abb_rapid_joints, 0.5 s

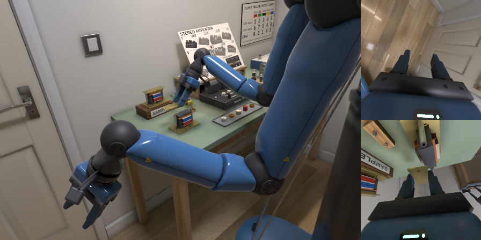R joints 17 6 115 32 -100 -51, 524 -227 120, 43 42 -80, -72 70 -1, 37. L joints 21 11 110 0 -85 -122, 570 404 118, 54 20 -82, 84 -25 49, 54. Torso joints 679. Base. Camera 211 691 538, 28 -84 -47, -96 -28 -7
T_ROB_R: MoveAbsJ [16.8,5.8,115.4,32.5,-99.8,-51.0], vmax, fine, tool0;
T_ROB_R: g_MoveTo 36.7;
T_ROB_L: MoveAbsJ [21.1,10.6,109.5,0.2,-85.1,-122.0], vmax, fine, tool0;
T_ROB_L: g_MoveTo 54.4;
Set_torso [679.0];
Set_base [0.0,0.0,0.0];

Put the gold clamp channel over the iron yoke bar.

T_ROB_R: MoveAbsJ [20.9,3.5,115.9,39.0,-105.0,-61.4], vmax, fine, tool0;
T_ROB_R: g_MoveTo 1.0;
Set_base [0.1,0.2,0.0];
